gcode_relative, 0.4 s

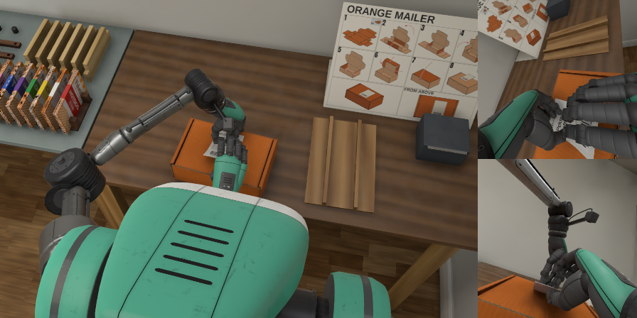R 499 100 882, 83 25 -49, 53 -15 83, 38, tips 15 20 125, 21 73 125, 4 73 125, -12 74 121, -28 76 110. L 555 105 858, -20 22 -95, -64 71 30, 29, tips 15 -25 124, 21 -68 125, 4 -69 126, -13 -70 122, -27 -72 109. Base. Camera -117 -74 1890, 51 11 -85, 20 -98 -1

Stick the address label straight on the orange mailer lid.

T1 G91 G1 X-27.3 Y-9.7 Z4.3 A0.0 B0.0 C0.0 S38.1
T2 G91 G1 X0.3 Y0.4 Z9.9 A0.0 B0.0 C0.0 S35.8
T2 M100 (index) -0.8 -1.0 -0.7
